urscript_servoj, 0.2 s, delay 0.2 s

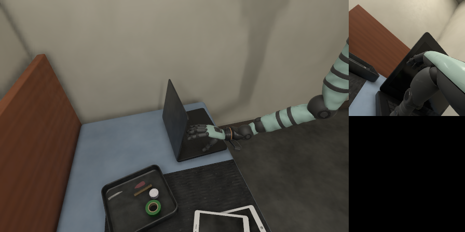R joints -4 0 63 -29 28 -13, 492 187 86, 73 41 -55, 48 27 84, 96, tips 15 -17 120, 26 110 122, 5 110 123, -16 110 120, -40 105 101. Torso joints 16. Base. Camera 246 802 828, 38 -66 -65, -90 -42 -9
servoj([-0.0694, -0.0044, 1.0985, -0.5059, 0.4908, -0.2250])
rq_move(0)
set_thumb([0.015, -0.017, 0.120])
set_index([0.026, 0.110, 0.122])
set_middle([0.005, 0.110, 0.123])
set_ring([-0.016, 0.110, 0.120])
set_little([-0.040, 0.105, 0.101])
set_torso([0.016])
set_base([0.000, 0.000, 0.0000])

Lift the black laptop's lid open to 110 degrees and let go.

servoj([-0.0888, 0.0356, 1.0082, -0.5068, 0.5719, -0.2477])
set_thumb([0.015, -0.011, 0.123])
set_index([0.025, 0.102, 0.125])
set_middle([0.005, 0.103, 0.125])
set_ring([-0.016, 0.103, 0.121])
set_little([-0.039, 0.101, 0.104])
set_base([0.000, 0.000, 0.0001])
